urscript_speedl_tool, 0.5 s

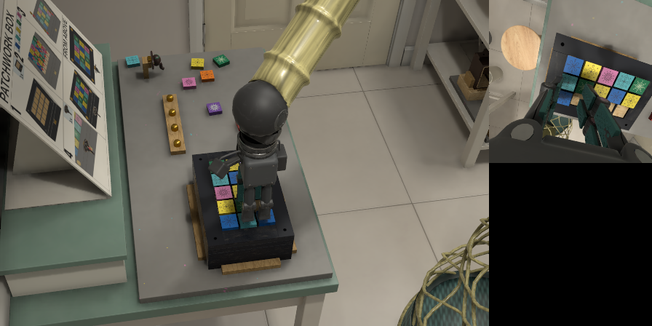R 50 978 804, 0 100 1, -18 -1 98, 37. Camera 1916, 3 74 68, 100 -3 0

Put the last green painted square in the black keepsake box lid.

speedl(in_tool([-0.012, 0.206, 0.004, 0.00, 0.01, -0.17]), a=5)
rq_move(156)
